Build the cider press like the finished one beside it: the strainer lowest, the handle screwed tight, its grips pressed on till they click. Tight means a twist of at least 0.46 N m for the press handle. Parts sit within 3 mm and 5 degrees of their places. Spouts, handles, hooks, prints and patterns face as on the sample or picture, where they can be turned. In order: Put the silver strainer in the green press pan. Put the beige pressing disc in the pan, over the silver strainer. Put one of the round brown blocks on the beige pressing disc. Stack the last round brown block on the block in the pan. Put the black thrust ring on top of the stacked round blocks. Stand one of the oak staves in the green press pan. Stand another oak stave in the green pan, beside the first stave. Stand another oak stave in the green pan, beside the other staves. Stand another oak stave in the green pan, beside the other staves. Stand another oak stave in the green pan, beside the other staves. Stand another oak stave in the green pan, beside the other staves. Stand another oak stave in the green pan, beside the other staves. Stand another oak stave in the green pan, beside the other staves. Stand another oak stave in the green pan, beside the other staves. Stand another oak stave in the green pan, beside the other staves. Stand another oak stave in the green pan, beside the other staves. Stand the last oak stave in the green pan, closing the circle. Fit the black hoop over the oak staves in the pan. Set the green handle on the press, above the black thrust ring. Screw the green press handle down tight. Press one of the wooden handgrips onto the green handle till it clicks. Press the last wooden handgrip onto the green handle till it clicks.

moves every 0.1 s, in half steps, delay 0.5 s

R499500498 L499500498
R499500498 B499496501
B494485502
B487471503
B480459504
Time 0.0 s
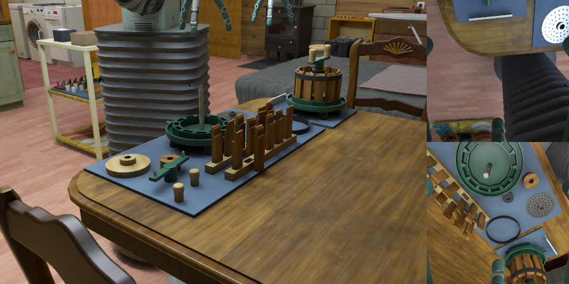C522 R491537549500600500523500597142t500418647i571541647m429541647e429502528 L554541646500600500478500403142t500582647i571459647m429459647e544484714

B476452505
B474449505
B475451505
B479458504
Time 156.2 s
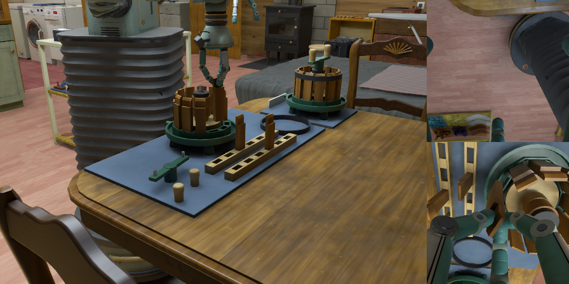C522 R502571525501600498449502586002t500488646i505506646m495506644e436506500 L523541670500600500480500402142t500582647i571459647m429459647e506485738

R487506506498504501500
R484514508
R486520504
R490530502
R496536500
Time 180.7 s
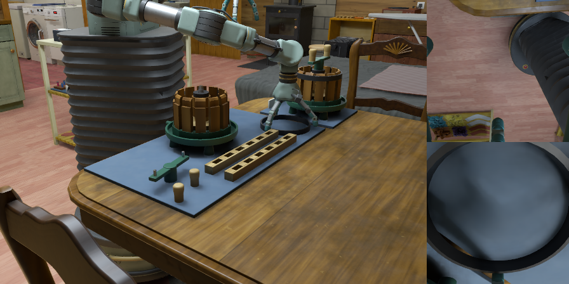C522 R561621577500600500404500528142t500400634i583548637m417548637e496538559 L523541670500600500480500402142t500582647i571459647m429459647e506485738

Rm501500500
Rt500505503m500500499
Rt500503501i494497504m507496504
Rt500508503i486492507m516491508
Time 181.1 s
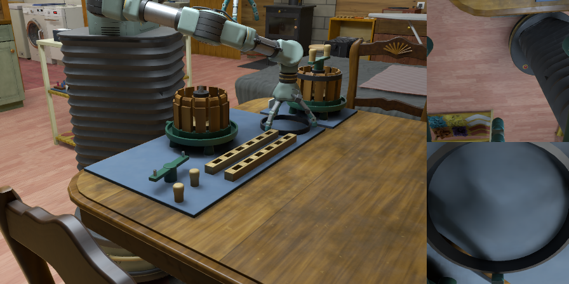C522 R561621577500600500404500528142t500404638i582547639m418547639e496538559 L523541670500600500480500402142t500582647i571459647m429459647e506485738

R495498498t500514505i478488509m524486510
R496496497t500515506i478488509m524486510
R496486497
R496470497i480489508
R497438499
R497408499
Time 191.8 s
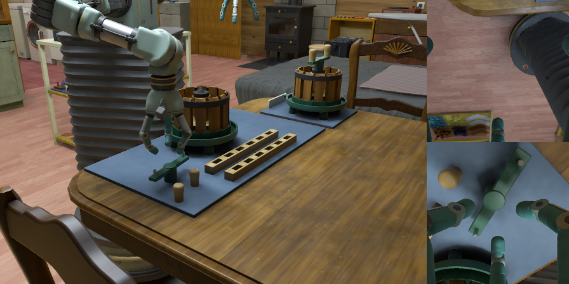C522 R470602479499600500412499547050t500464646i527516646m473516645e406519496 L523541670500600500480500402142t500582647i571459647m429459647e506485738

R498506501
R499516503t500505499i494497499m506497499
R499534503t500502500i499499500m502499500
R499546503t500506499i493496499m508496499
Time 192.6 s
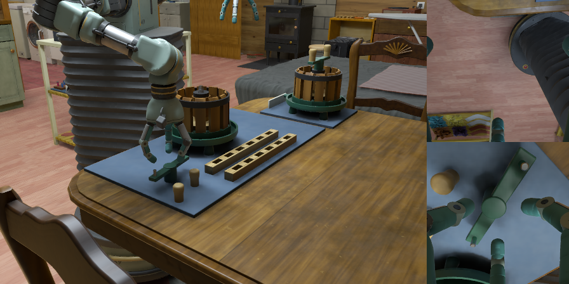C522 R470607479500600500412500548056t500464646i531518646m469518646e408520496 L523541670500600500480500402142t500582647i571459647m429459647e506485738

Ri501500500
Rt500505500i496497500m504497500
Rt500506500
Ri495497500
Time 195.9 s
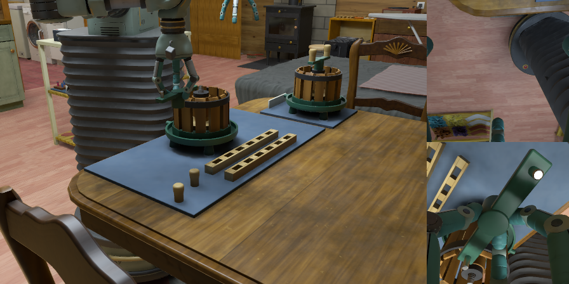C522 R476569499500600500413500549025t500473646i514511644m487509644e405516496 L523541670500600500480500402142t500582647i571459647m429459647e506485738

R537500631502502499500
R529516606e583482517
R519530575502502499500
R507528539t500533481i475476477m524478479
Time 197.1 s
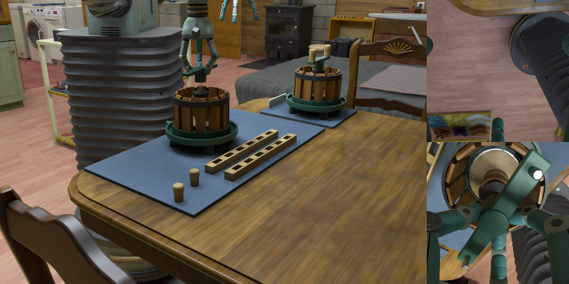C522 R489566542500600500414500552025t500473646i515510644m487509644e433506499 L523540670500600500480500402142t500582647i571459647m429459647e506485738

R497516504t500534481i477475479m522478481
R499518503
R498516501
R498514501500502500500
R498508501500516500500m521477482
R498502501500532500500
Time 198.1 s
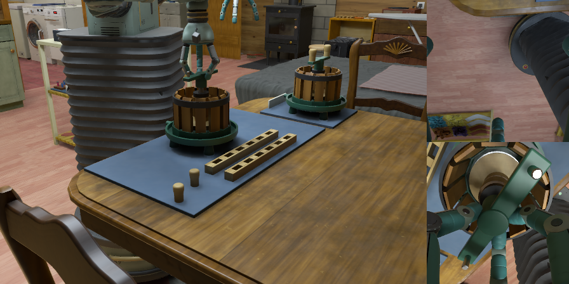C522 R489570543501600497415503552025t500473646i515510644m487509644e435508499 L523541670500600500480500402142t500582647i571459647m429459647e506485738

R500498500500534500500
hold
Rm519476482
hold
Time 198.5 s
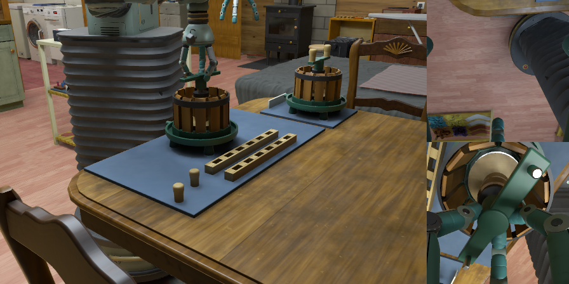C522 R489571543500600496430503572025t500473646i515510644m487509644e436509499 L523541670500600500480500402142t500582647i571459647m429459647e506485738

Ri479474480m518476483
hold
hold
R499502498
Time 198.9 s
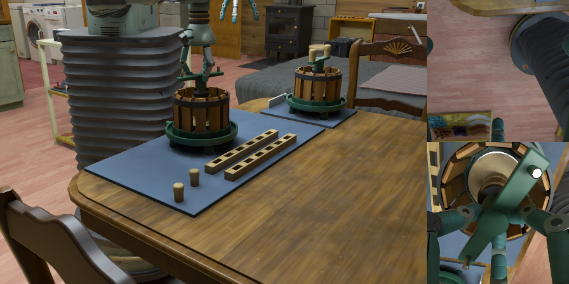C522 R489571543500600496445503583025t500473646i515510644m487509644e436509499 L523541670500600500480500402142t500582647i571459647m429459647e506485738

R500504500500510500500
R500504500500524500500
R500504500500540500500
R502504499500548500500i480474480m516476484
R502504499500550500500
R501504497500550500500
R501504497501542502500
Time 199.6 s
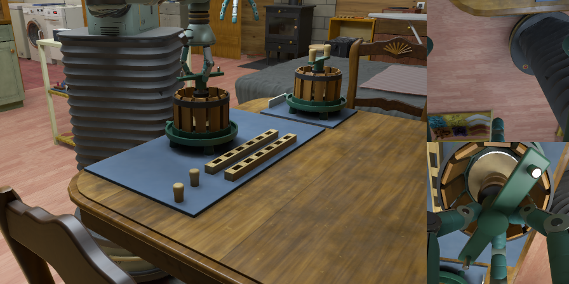C522 R489571543500600496449503586025t500472646i515509644m487509644e436509499 L523541670500600500480500402142t500582647i571459647m429459647e506485738

R499504498
hold
R497504499500504500500
hold
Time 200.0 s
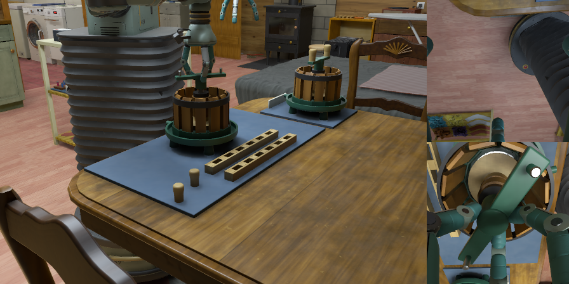C522 R490571543499600496475504597025t500472646i516509644m487508644e437510500 L523541670500600500480500402142t500582647i571459647m429459647e506485738

Rt500535479i481474481m516477485
R496504497502498499500
R496504497503482501500
R495504498501460502500e497492499
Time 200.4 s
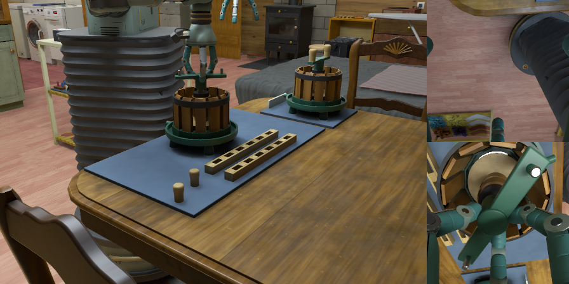C522 R490571543498600496485503599025t500472646i516509644m487508644e438511500 L523541670500600500480500402142t500582647i571459647m429459647e506485738

R495502498500438500500
R495502498500424500500
R494502496500418500500
R494502496500414500500
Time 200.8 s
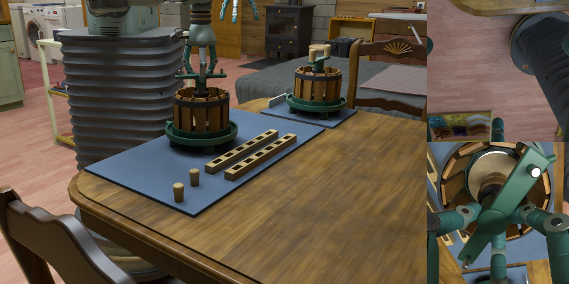C522 R490571543499600497483503599025t500472646i515509644m487508644e437511500 L523541670500600500480500402142t500582647i571459647m429459647e506485738

R496502495500414500500
R496502495500414500500
R497500495500414500500
R497500495500414500500e494490501
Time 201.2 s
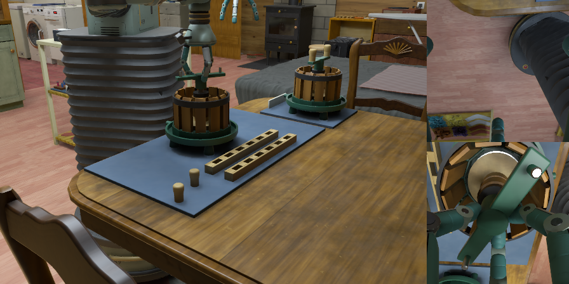C522 R489571543500600496447503585025t500472646i515509644m487508644e436509499 L523541670500600500480500402142t500582647i571459647m429459647e506485738

R497500495500422500500
R498500496500432500500
R499500498500454500500
R500500500500478500500
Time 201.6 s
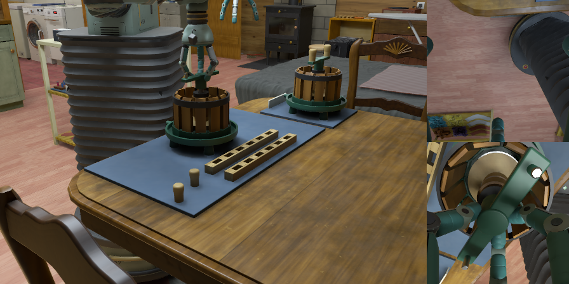C522 R489571543501600496416503554025t500472646i515509644m487508644e435509499 L523541670500600500480500402142t500582647i571459647m429459647e506485738

R500500500500510500500
R501500502500536500500
R504500503500560500500
R504500503500574500500
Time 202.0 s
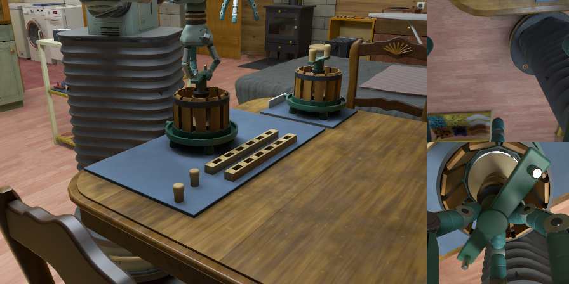C522 R488571542503600497401503514025t500472646i515509644m487508644e433507499 L523541670500600500480500402142t500582647i571459647m429459647e506485738

R504500503500582500500
R504500503499584498500
R505500502500586500500e515502504
R504500500500586500500
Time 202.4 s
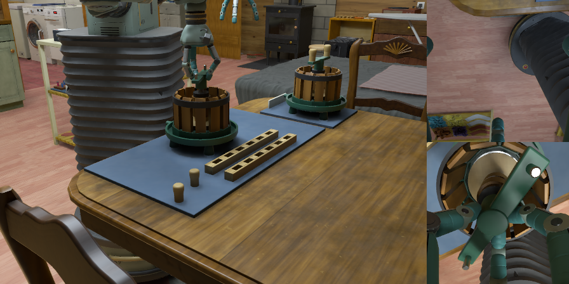C522 R488571542502600497402503521025t500472646i516509644m487508644e433507499 L523541670500600500480500402142t500582647i571459647m429459647e506485738

R504500500500586500500
R504500500500586500500
R504498498500586500500
R504498498500584500500
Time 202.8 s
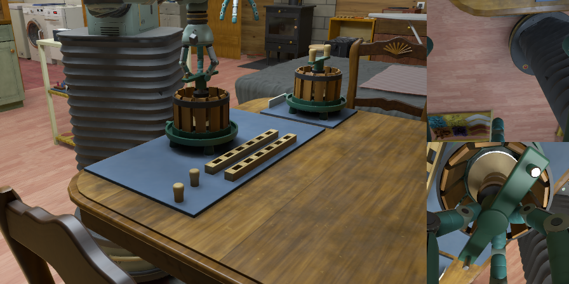C522 R489571543501600496422503562025t500472646i516509644m487508644e435509499 L523541670500600500480500402142t500582647i571459647m429459647e506485738

R503498496500578500500
R501498497500568500500
R499498498500544500500
hold
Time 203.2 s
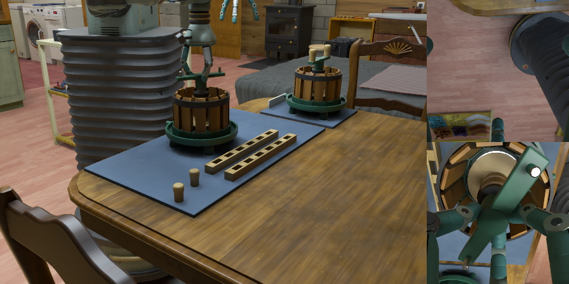C522 R490571543499600497461503592025t500472646i516509644m487508644e437509500 L523541670500600500480500402142t500582647i571459647m429459647e506485738

R497498499500508500500
hold
hold
hold
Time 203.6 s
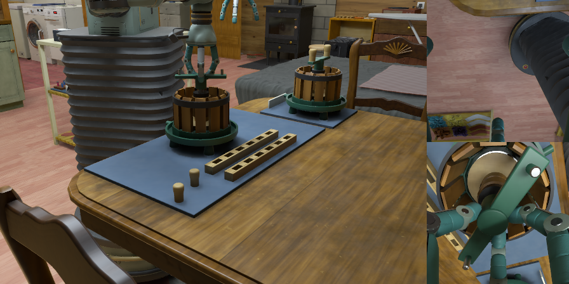C522 R490571543498600497507503600025t500472646i516509644m487508644e438511500 L523541670500600500480500402142t500582647i571459647m429459647e506485738

R496500497t500531485i485480487m513483489
Rt500513497i495490498m498490500
Rt500485506i526511508m471513508
Rt500458505i549527505m448528505
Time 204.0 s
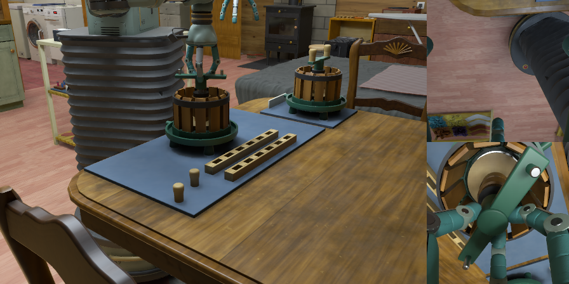C522 R491571543498600497510503599025t500472646i516509644m487508644e438511500 L523541670500600500480500402142t500582647i571459647m429459647e506485738

R496502497t500450500i554531501m451528502
Rt500464496i534522496m465522495
Rt500482495i517512494m482512494
Rt500492498
Rt500495499
Rt500497499
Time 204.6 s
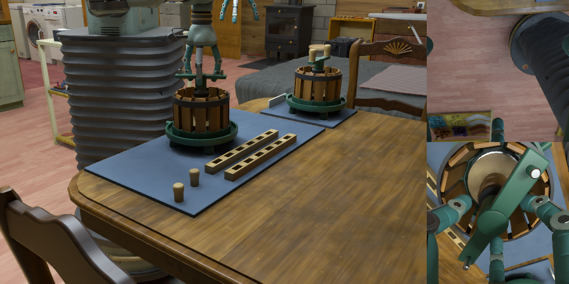C522 R490571543498600497510503599108t500437652i554529652m447529652e437512500 L523541670500600500480500402142t500582647i571459647m429459647e506485738

hold
R503496496t500506500i495497500m504497500
R518490483503500496500t500506500
R534484473505500496500m504497500
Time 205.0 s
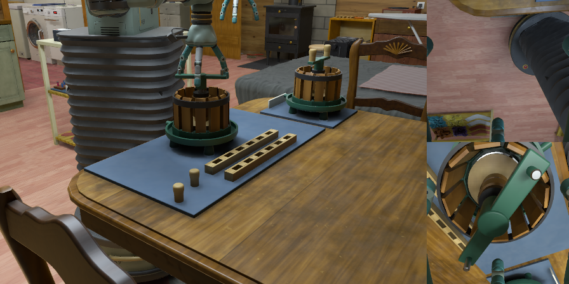C522 R490571543498600497510503599142t500418647i570541647m429541647e437512500 L523541670500600500480500402142t500582647i571459647m429459647e506485738

R547486474505500496500t500504501i494496502m506497502
R556492487503496496500t500499500i500500499m501500500e535486513
R562496511501484497500t500503501i494497501m506497501e553486519
R571498524499470498500t500499499i502501499m498501499
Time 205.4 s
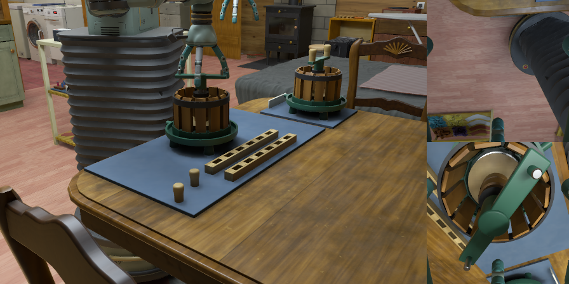C522 R491571542498600498510502599139t500422647i567539647m432539647e438511500 L523541670500600500480500402142t500582647i571459647m429459647e506485738

R578498521500462500500t500500499m498501499
R583498503500458500500t500499499
R571498473500458500500
R550500450499458498500i501501500
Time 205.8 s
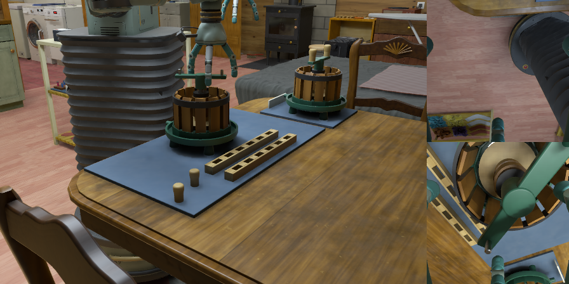C522 R501569540500600500507500600133t500424647i563537647m436537648e442510501 L523541670500600500480500402142t500582647i571459647m429459647e506485738

R511500438499458498500
R473500442501458497500
R436500462500458500500i500496501
R414500496500458500500i502496500
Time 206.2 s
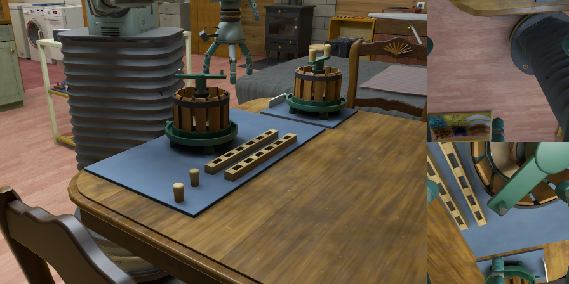C522 R514569541499600500484500599135t500424646i565537647m435538647e453508506 L524541670500600500480500402142t500582647i571459647m429459647e506485738

R408500540500458500500
R422500578500458500500i505500499
R453500608500458500500i504502498
R489500618500458500500i504503498
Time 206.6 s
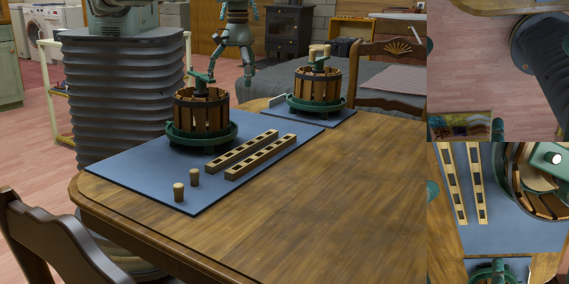C522 R513569532500600500460500592135t500424646i564539647m434538647e448508504 L524541670500600500480500402142t500582647i571459647m429459647e506485738

R529500610501458502500i503504498
R558498586501458502500i501504499
R575500547502458499500i498503500e582482548
R574498507502460499500i495502501e553486533
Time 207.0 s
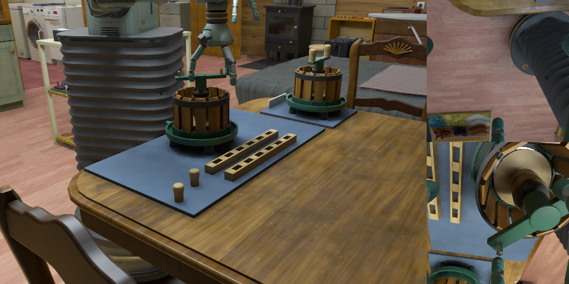C522 R500570542500600500439501579134t500424646i566534647m434538647e443508502 L523540670500600500480500402142t500582647i571459647m429459647e506485738

R555498466501460497500i494500502e519492513
R523500441502458499500e489494494
R479500431499458498500i496496502e455496475
R441500439499458498500i498496502
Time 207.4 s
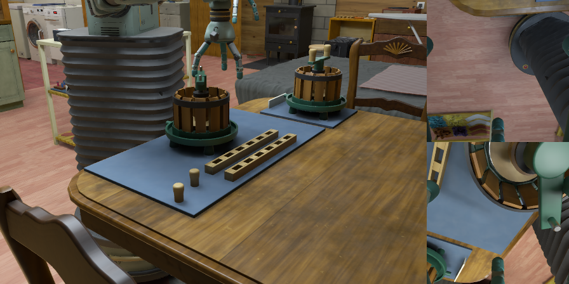C522 R506570557499600500423500563139t500424646i571538645m434538647e454507507 L524541670500600500480500402142t500582647i571459647m429459647e506485738

R405500467500458500500i501496501
R388502501500458500500
R390502543500458500500i506501499
R409500575500458500500i505503498
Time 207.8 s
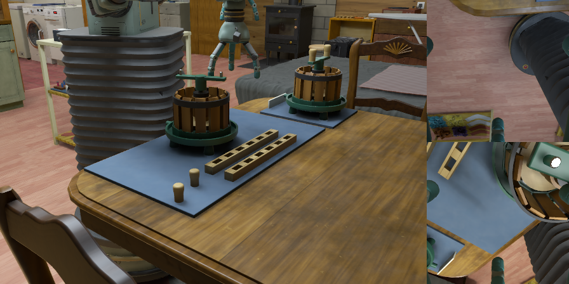C522 R514570551500600500408500540135t500424646i563540647m434538647e457504509 L524541670500600500480500402142t500582647i571459647m429459647e506485738

R444500599501458502500i504505498
R482500603501458502500i501505499
R522500589501458502500
R547500562500460500500i496502501
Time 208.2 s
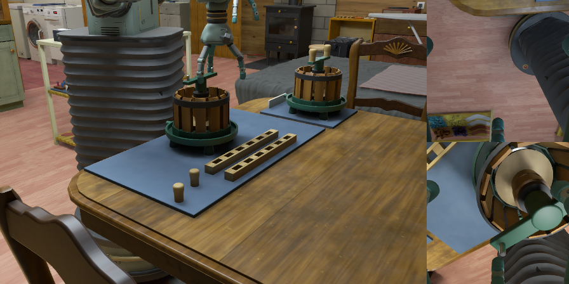C522 R497571549501600500401501516133t500424646i564533648m434538647e445505503 L523541670500600500480500402142t500582647i571459647m429459647e506485738

R560498520502460499500i495500501
R556498478502458499500i495497501
R531500439502458499500i496496501
R499500417500458500500i499496501
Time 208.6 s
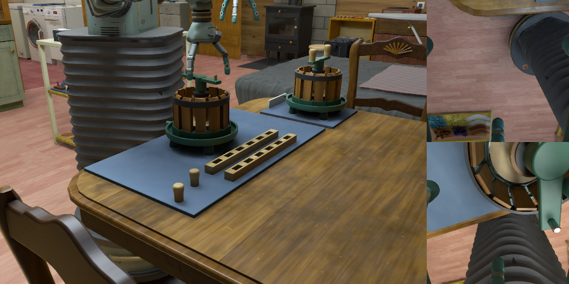C522 R492571565500600500400500490139t500424646i570540645m434538647e454504507 L523541670500600500480500402142t500582647i571459647m429459647e506485738

R455500413500458500500i501497500e413496455
R419500425500458500500i504498499
R391500456500458500500i506500499
R381500491501458502500
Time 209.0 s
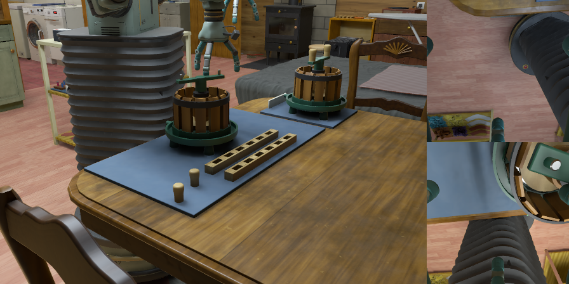C522 R501571565500600500406500467135t500424646i563540647m434538647e458503510 L524541670500600500480500402142t500582647i571459647m429459647e506485738

R389498532503458505500i505505499
R412496558504458509500i502505499
R446494569505458511500
R476496566505462511500i496502500
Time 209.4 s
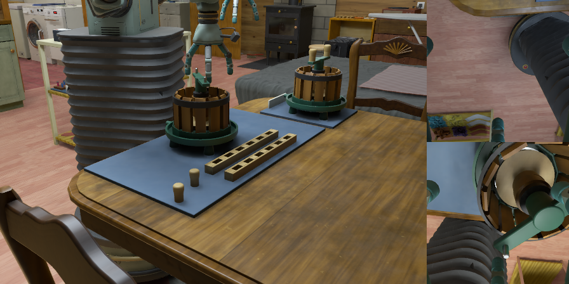C522 R493571553500600500415500447132t500424646i562534647m434538647e447502504 L523541670500600500480500402142t500582647i571459647m429459647e506485738

R498496554503468505500i495500501
R509498538503478501500i495498502
Ri496497502e523488511
R503500507502494499500
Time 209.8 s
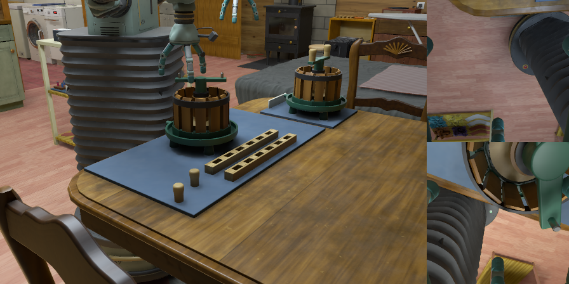C522 R475571559496600501434498425139t500424646i571539645m434538647e438503501 L523540670500600500480500402142t500582647i571459647m429459647e506485738

Ri498497501
Ri499497501
Ri499496500
Ri500496500
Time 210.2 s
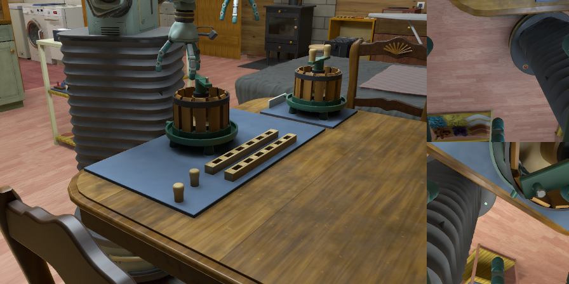C522 R475571567494600502446498416137t500424646i566541646m434538647e447501504 L524541670500600500480500402142t500582647i571459647m429459647e506485738

hold
Ri502497500
R499498498i502498500
hold
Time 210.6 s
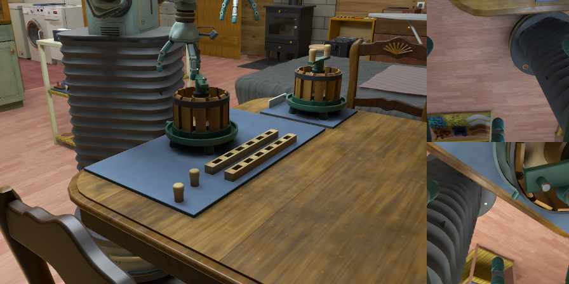C522 R476571567493600502446498416135t500424646i564539647m434538647e447500505 L523541670500600500480500402142t500582647i571459647m429459647e506485738

Ri502499500
hold
Ri503500500
hold
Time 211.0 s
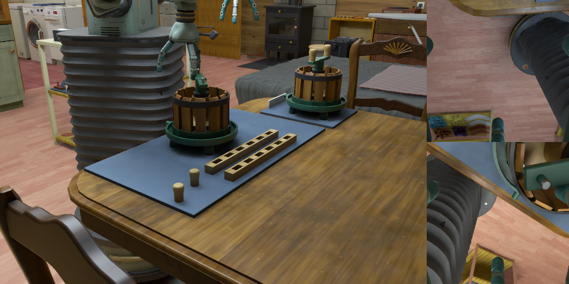C522 R476571567493600502446498416134t500424646i564537647m434538647e447501505 L523541670500600500480500402142t500582647i571459647m429459647e506485738

R500498500499500498500i503500499
R509500505498500496500
R522502510497500493500i503501499
R543504507498500490500i504501499
R563504497498498490500
R567502478i505500498
R560502459498498496500
